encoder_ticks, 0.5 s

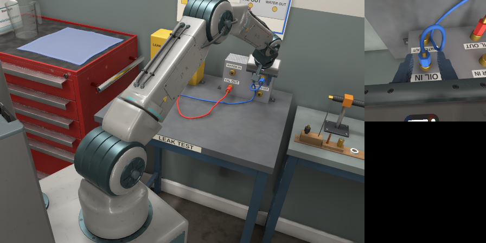R joints -9 50 -5 69 25 33 -35, 806 112 112, 48 22 -85, -40 92 0, 42. Torso joints 518. Base. Camera -205 -432 654, 61 56 -56, 71 -71 5
1950,2616,1986,2828,2335,2426,1650,42,518,0,0,2048

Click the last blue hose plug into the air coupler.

1969,2598,2010,2849,2336,2429,1611,42,518,0,0,2048
